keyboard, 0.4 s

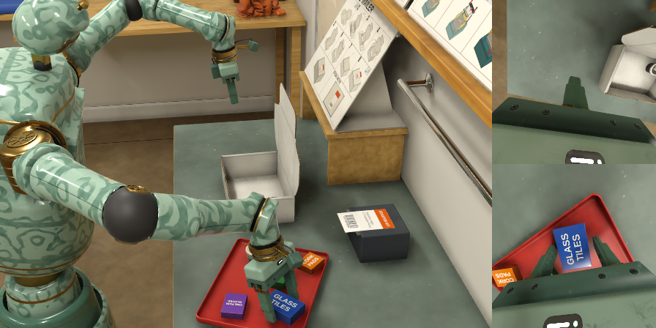R 49 913 1015, 21 97 -15, -62 1 -79, 69. L -54 750 1681, 15 99 1, 14 -1 -99, 0. Base. Camera 933, -1 50 87, 100 3 0

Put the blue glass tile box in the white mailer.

R> x29
